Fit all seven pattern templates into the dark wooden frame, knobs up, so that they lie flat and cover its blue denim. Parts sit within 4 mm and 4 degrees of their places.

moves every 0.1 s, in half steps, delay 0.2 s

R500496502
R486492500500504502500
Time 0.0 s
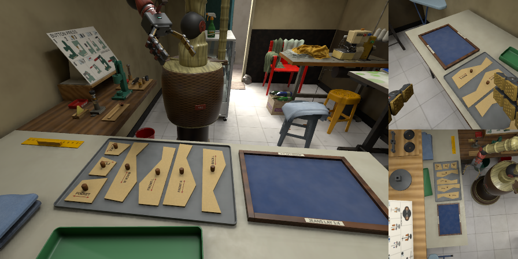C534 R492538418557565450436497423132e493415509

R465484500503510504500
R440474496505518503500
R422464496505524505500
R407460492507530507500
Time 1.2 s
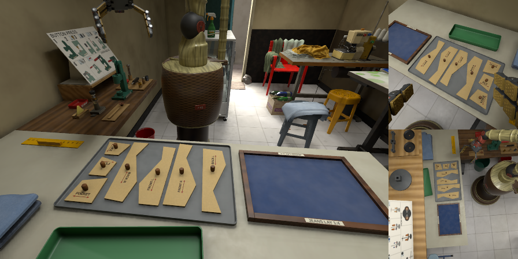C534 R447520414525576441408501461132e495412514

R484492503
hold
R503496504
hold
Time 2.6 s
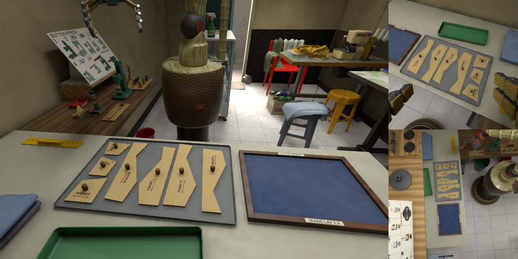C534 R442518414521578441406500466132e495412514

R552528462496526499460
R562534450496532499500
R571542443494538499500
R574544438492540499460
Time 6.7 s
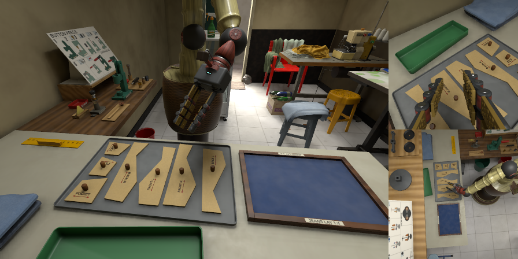C534 R499573364451568445425500567036e512454476

R498530502e501536494
R498530502e501536494
R498530502e501536494
R498528502e501534494
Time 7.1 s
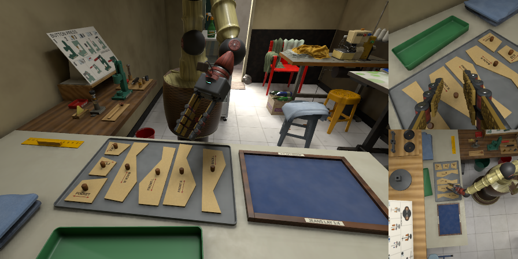C534 R499579364451568445425500567036e512461476

R498526500e501534494
R498528500e501534494
R496530503e501534494
R496528503e501532494
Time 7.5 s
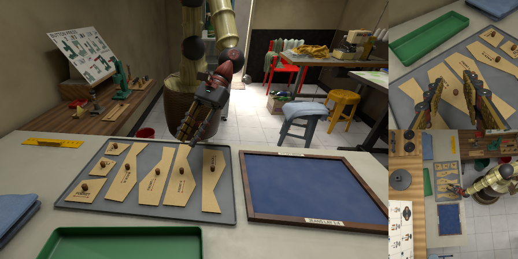C534 R499586364451568445425500567036e512467476

R498524502e499530496
R498520502e499530496
R498512502e500524500
Re500514498
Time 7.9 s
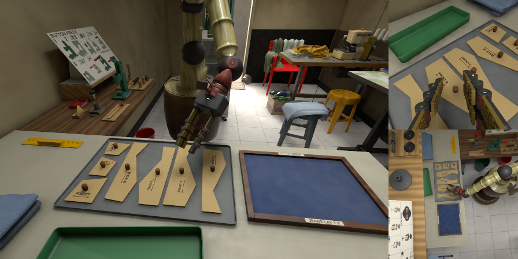C534 R498591364451568445425500567036e512473476

hold
hold
hold
R498504500
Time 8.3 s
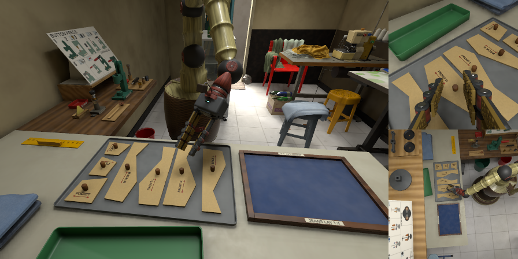C534 R498592364451568445425500567036e512474477

R489522494
R481544487502500500500
R474560482
R476558480
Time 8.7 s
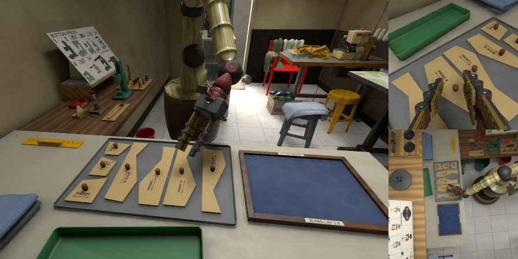C534 R497595363451568445425500567036e512477473

R484550491
R494536499
R498516502
hold
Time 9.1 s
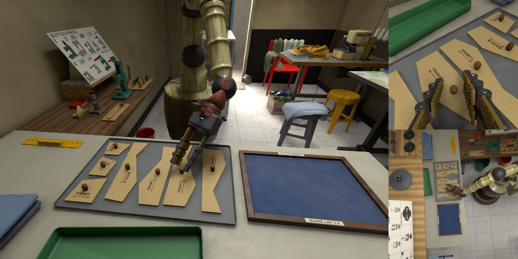C534 R494608360451568446426499567036e512483467

hold
R498498502
hold
hold
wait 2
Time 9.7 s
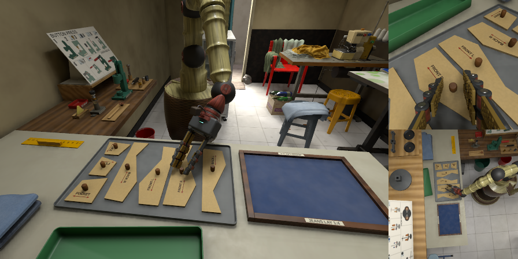C534 R494609360451568446425500567036e512484467

R498498502
hold
hold
hold
R500496502
R500496502500500500464
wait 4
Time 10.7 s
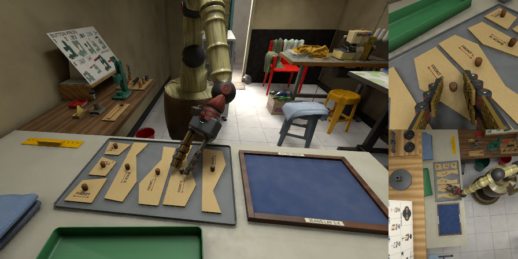C534 R494609360451568446425499567036e512484467

hold
hold
hold
hold
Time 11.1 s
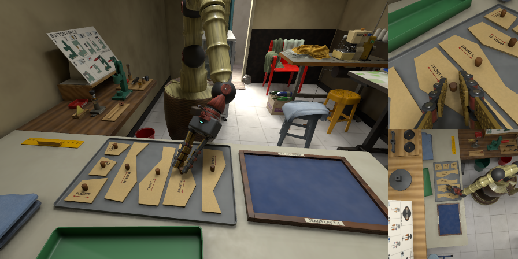C534 R494609360451568446425499567014e512484467

hold
R498494502
R498478502
R500456502
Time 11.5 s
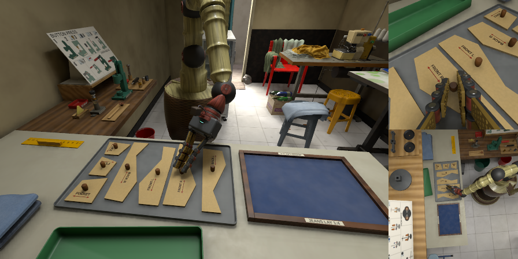C534 R494609360451568446425499567014e512484467

R508430499500496500500
R519418495500490500500
R547430488500478500500
R572454481500468500500
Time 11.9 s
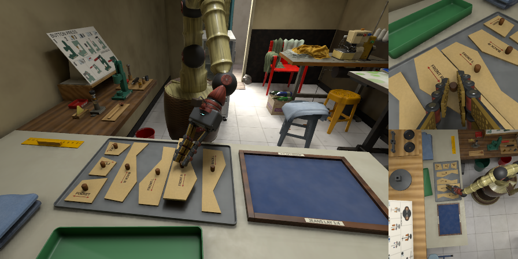C534 R496597360453568444423499564014e511477472

R587480476500462500500
R589490474500460500500
R589496476500458498500
R588496478500458498500
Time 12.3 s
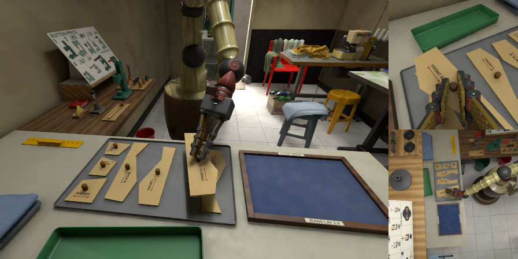C534 R512592355467569435410499544014e513474475

R588496478500458498500
R588496478500460500500
R587496476500460500500
R587496476500458498500
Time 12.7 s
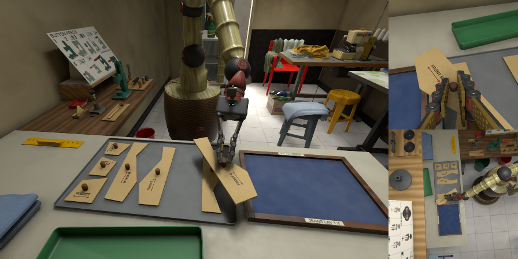C534 R532592349489569428401499514014e514475475

R588496478500458498500
R588496478500458498500
R588496478500458498500
R588498478500458498500
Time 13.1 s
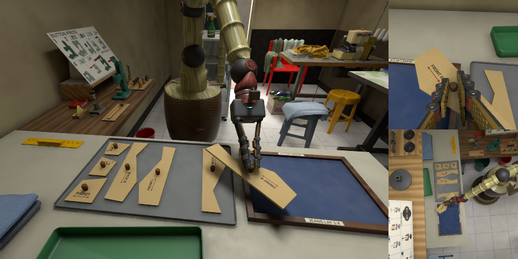C534 R548592345507569428401499489014e516477472

R586498479500460498500
R588496478500460498500
R588494478500458498500
R588496480500458500500
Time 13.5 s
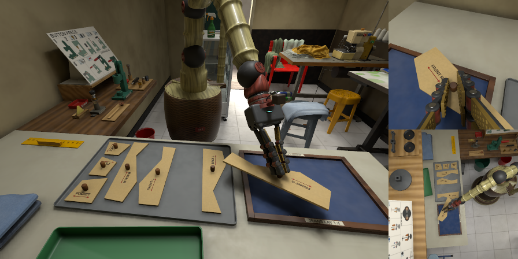C534 R566592340527569433407500462014e519480465

R586496479500460500500
R584498479500460498500
R578508480500462498500
R564518485500468498500
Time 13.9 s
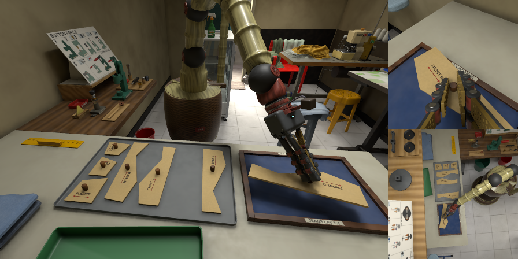C534 R586592334547570445424500435014e523483455

R543528490500480498500
R521530494498490498500
R506520499498496498500
R498506502
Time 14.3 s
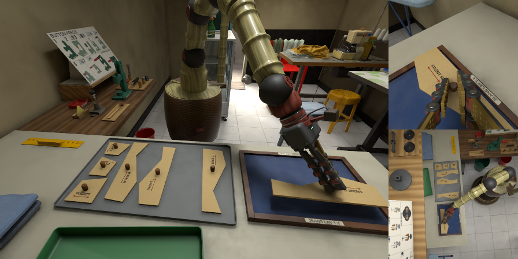C534 R594598332553569452433500426014e526490448

hold
hold
hold
hold
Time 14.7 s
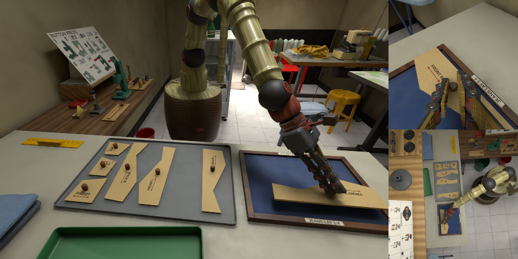C534 R594599332554569452433500426014e526492448

R504504489
R509512480
R510520476
R507518481
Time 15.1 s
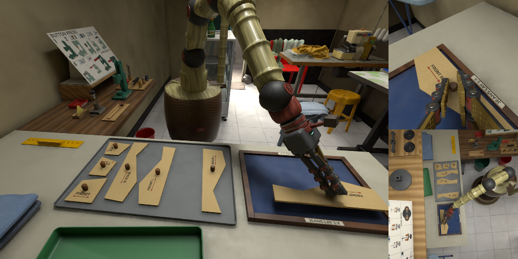C534 R595600330554569452433500425014e527493446

R503508491
R498500498500500500500
R497504505
R496512503
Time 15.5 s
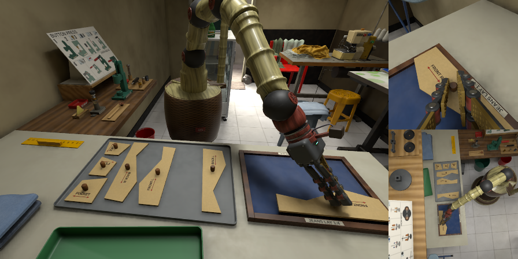C534 R597604327554569452433500425014e528496443

R498518502
R498514500
R498508502
hold
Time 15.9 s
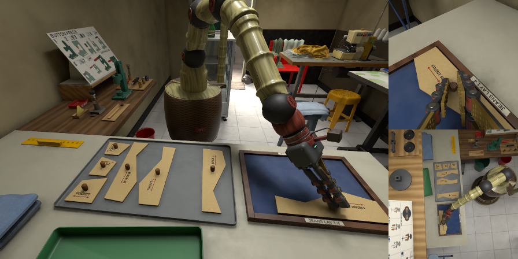C534 R597607327554569452433500425014e529499442

hold
R500498498
R503498495
R503500495
R502500500500500500513
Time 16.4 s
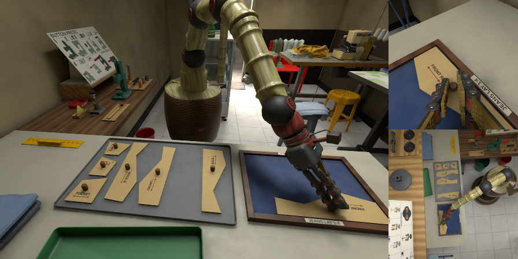C534 R597608327554569452433500425014e529499441

hold
hold
hold
hold
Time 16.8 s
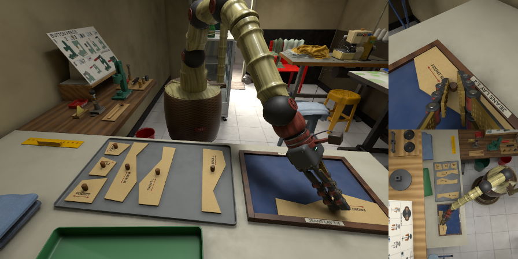C534 R597608327553570452433500425014e529499441

R498498502
hold
hold
hold
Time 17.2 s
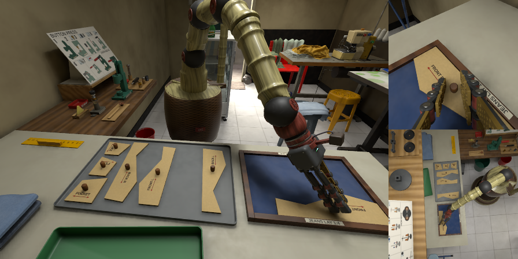C534 R598608326553570452433500426027e530500441

hold
R496476503
R492452503500502500509
R475426507500506500500
R450430515500514500500
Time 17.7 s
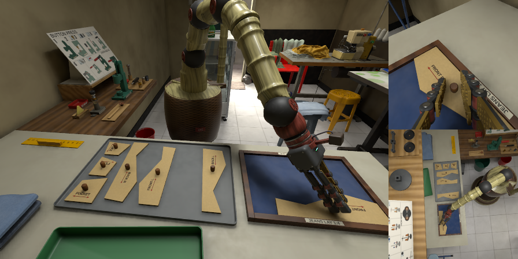C534 R597606326553570452433500425027e529497442

R418448521500524500500
R395476527502532500500
R385492529502534500500
R383498529500536502500
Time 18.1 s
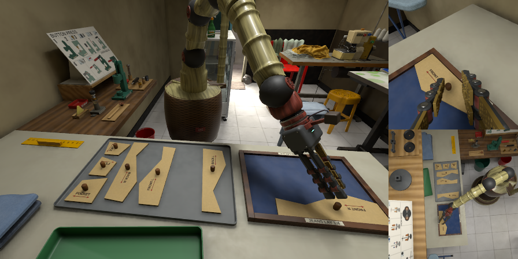C534 R583594330546569444423500437036e523486451

R383500529500536502500
R383500529502536502500
R381498529502536502500
R381500529502536502500
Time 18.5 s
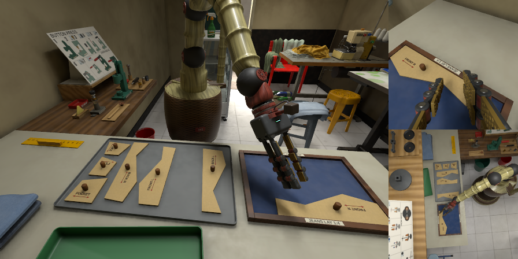C534 R563594335533570436411500454036e516482462

R381500529500538502500
R381500529500538502500
R382500531500536502500
R382498531502536502500
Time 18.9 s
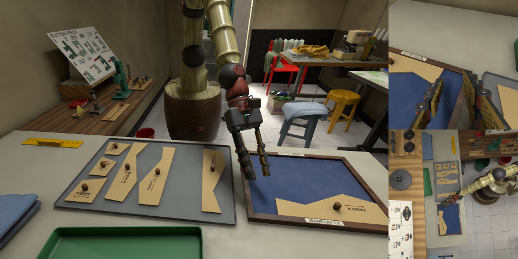C534 R537594342513570430402500481036e511480471

R382498531502538502500
R381498529500538502500
R381500529500536500500
R382498531502536500500
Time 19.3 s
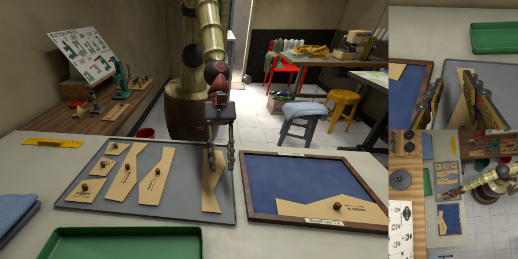C534 R517594347498571429400500503036e506477477

R381498529502538502500
R383500529502538502500
R386508530500536502500
R393518529500534502500
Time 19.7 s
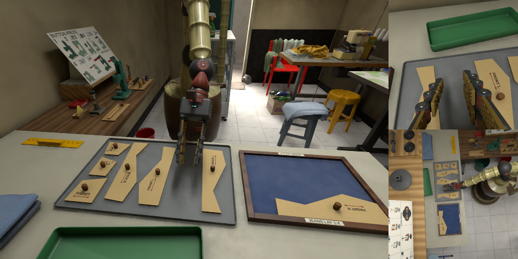C534 R491594354479571433405500530036e502475479

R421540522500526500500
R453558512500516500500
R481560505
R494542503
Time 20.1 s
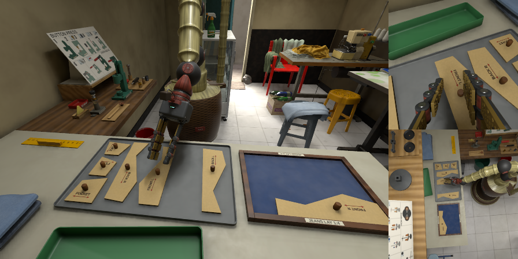C534 R475600358468572438411500546036e499480478

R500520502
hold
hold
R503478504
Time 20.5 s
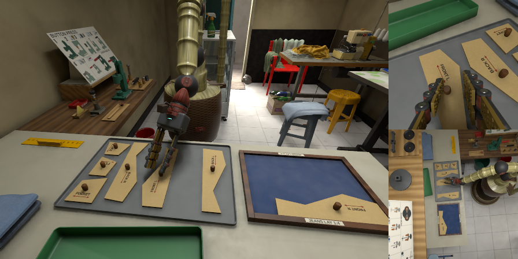C534 R474607358467571438412500547036e499485477

R504456501
R511470496
R517514495502500500500
R514542498
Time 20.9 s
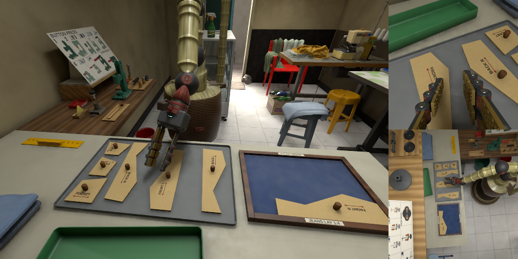C534 R474602358467571438412500547036e499480477

R506534497
R500516502
hold
hold
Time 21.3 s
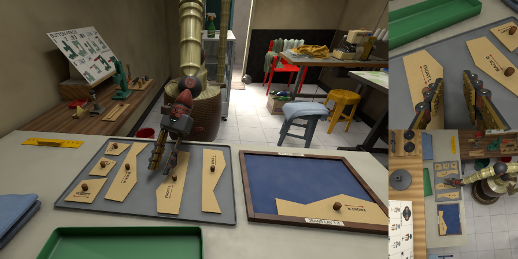C534 R476609357467572439412499547036e500485474

hold
hold
R500470502
R504446501
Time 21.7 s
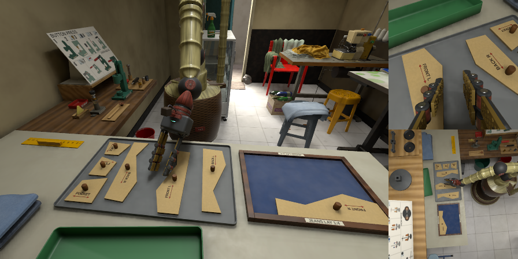C534 R476609357467572439412499547036e500485474

R532446488
R561474477
R565510474
R546532482
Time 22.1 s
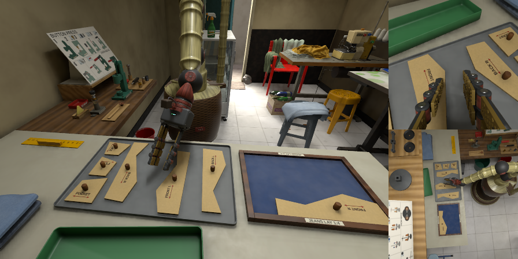C534 R480601356467572439412500547036e502479474

R519540495
R504530499
R499516504
R498504502500500500500
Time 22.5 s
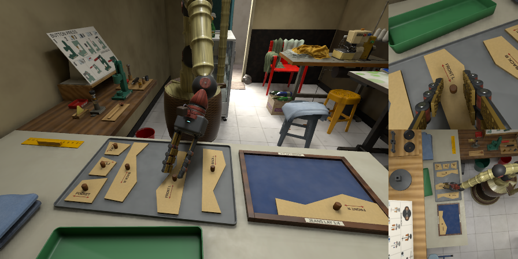C534 R488607352466572439412499547036e505484469

hold
hold
hold
R498498502500500500464
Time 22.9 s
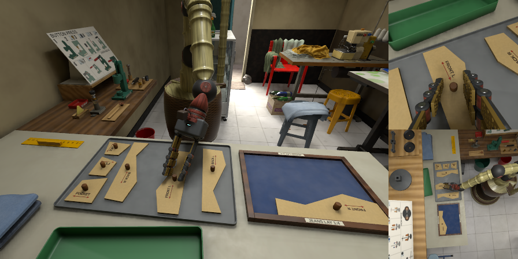C534 R488609352466572439412499547036e505485469

hold
hold
hold
hold
hold
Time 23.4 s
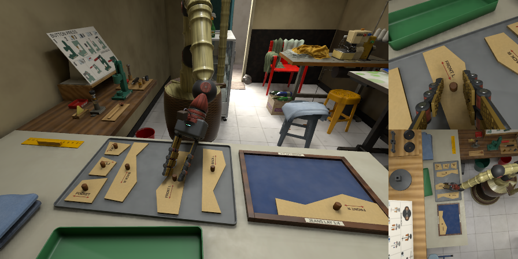C534 R488609352466572439412499547026e505485469

hold
hold
hold
hold
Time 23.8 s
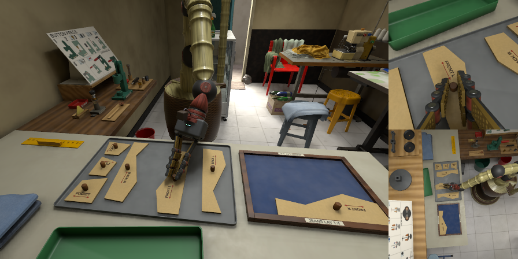C534 R488609352466572439412499547014e505485469

R500486502
R500466502
R505440503500498500500
R513422504500494500500
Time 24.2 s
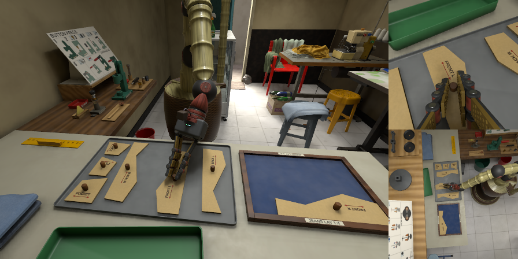C534 R488608352466572439412499547014e505483470

R538424507500484500500
R569442510500472500500
R592468514500464500500
R602486514500460500500
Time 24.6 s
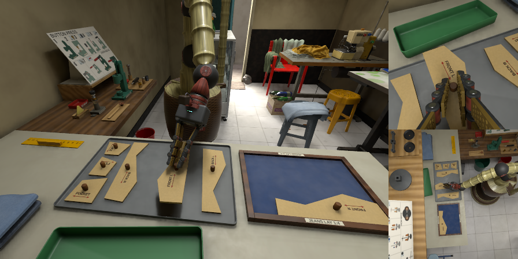C534 R494594353471572437409499541014e505474476

R602496516500460500500
R602498514500458498500
R600496515502458498500
R600498517502458498500
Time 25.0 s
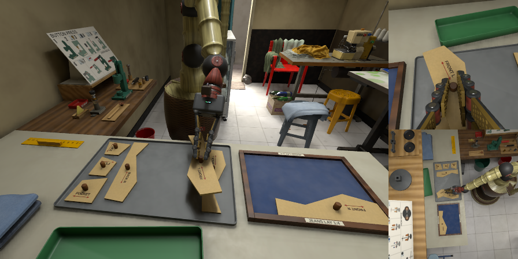C534 R514592356488572431401498515014e507473482

R600498517500458498500
R601500519500458498500
R600496517500458498500
R600496517500460498500
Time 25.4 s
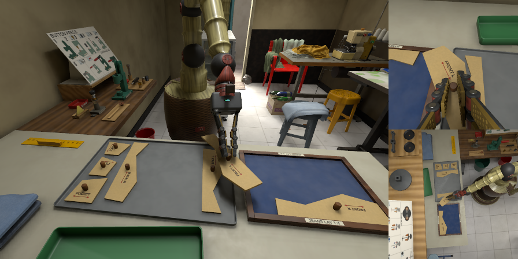C534 R534592358508572431401499486014e509474484

R600498517500460498500
R600496517500458500500
R598498517502458500500
R598496517502458498500
